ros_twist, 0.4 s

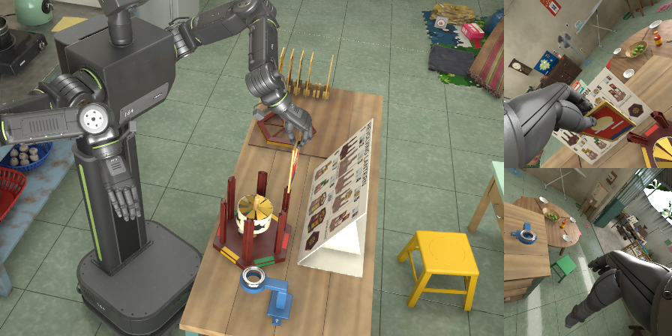R 432 -341 1199, 0 0 -100, 94 -34 0, 81, tips 13 -10 103, 18 89 104, 3 90 105, -11 90 102, -24 88 86. L 614 85 1208, 0 8 -100, -92 -40 -3, 1, tips 12 -34 105, 20 -46 105, 5 -47 105, -8 -36 47, -18 -35 42. Base. Camera 1157 -877 2102, -43 61 -67, 79 62 6

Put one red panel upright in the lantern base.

right_twist: {linear: {x: 0.000, y: 0.000, z: 0.000}, angular: {x: 0.00, y: 0.00, z: 0.00}}
right_gripper: {position: 0.081}
right_thumb: {thumb_x: 0.000, thumb_y: 0.000, thumb_z: 0.000}
right_index: {index_x: 0.000, index_y: 0.000, index_z: 0.000}
right_middle: {middle_x: 0.000, middle_y: 0.000, middle_z: 0.000}
right_ring: {ring_x: 0.000, ring_y: 0.000, ring_z: 0.000}
right_little: {little_x: 0.000, little_y: 0.000, little_z: 0.000}
left_twist: {linear: {x: 0.030, y: -0.061, z: -0.015}, angular: {x: 0.01, y: 0.00, z: 0.07}}
left_gripper: {position: 0.001}
left_thumb: {thumb_x: 0.000, thumb_y: 0.000, thumb_z: 0.000}
left_index: {index_x: 0.000, index_y: 0.000, index_z: 0.000}
left_middle: {middle_x: 0.000, middle_y: 0.000, middle_z: 0.000}
left_ring: {ring_x: 0.000, ring_y: 0.000, ring_z: 0.000}
left_little: {little_x: 0.000, little_y: 0.000, little_z: 0.000}
cmd_vel: {linear: {x: 0.000, y: 0.000}, angular: {z: 0.000}}
